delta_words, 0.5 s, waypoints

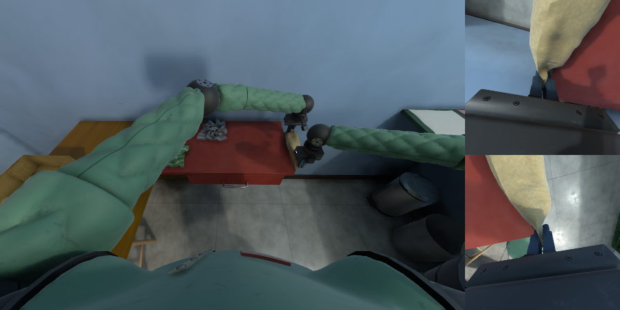R 336 640 431, 0 100 0, 100 0 -1, 4. L 339 642 687, 0 98 20, -100 0 1, 5. Base. Head 0 52. Camera 1433, 0 79 61, 100 1 0

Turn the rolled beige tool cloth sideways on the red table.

R left 37 down 1 tipaway 0 open 1 L left 37 open 1 B500500500 E501500
